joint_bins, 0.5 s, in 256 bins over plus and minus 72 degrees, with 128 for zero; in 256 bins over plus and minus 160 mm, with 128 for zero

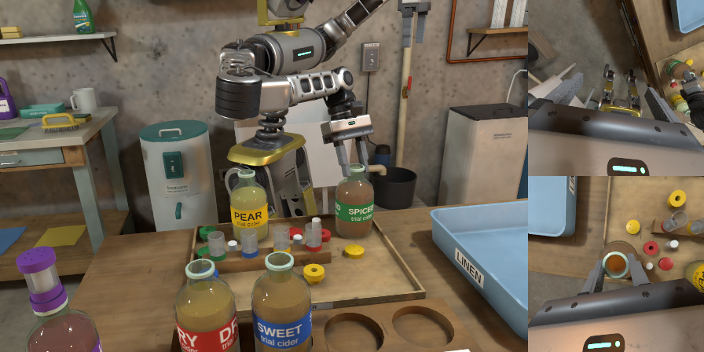R joints 83 56 -93 135 -121 95 111, 373 -220 170, 34 -20 -92, -52 -86 0, 40. L joints 136 34 -104 98 -51 97 -118, 383 128 427, 0 0 -100, 0 -100 0, 110. Torso joints 471. Base. Camera 717 -1050 529, -55 74 -38, 82 57 -5

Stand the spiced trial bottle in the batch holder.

141 138 134 119 143 127 107 58 128 128 128 128 128 128 128 255 128 128 128 128
